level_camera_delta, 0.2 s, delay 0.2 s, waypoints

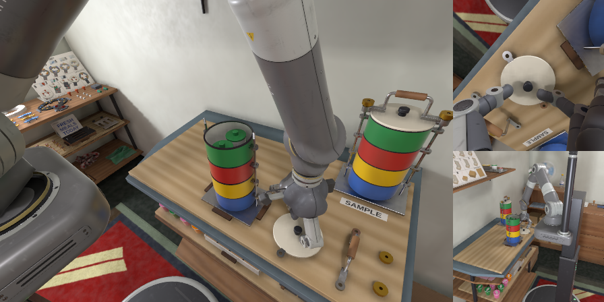R 131 516 317, 0 100 0, -13 0 99, 43, tips 0 -42 168, 30 124 157, 0 25 160, -30 125 157. Base. Camera 582, -7 62 78, 99 11 0

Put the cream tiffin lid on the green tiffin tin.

R500499500500500500486t500513490i500500500m500499500r500500500 B500500500
